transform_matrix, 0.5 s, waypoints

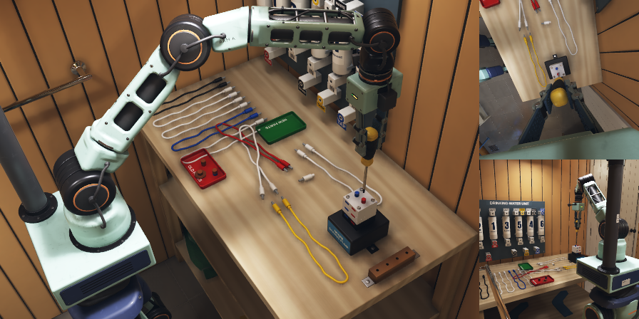R 600 -205 1173, 1 1 -100, 100 0 1, 28. Base. Camera -26 -881 2037, 30 65 -70, 86 -50 -9
matrix: 0.000 1.000 0.007 0.600 1.000 0.000 0.007 -0.205 0.007 0.007 -1.000 1.173; gripper: 0.028
base: 0.000 0.000 0.000

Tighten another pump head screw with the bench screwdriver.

matrix: -0.665 0.746 0.001 0.576 0.746 0.665 0.010 -0.181 0.007 0.007 -1.000 1.172; gripper: 0.000
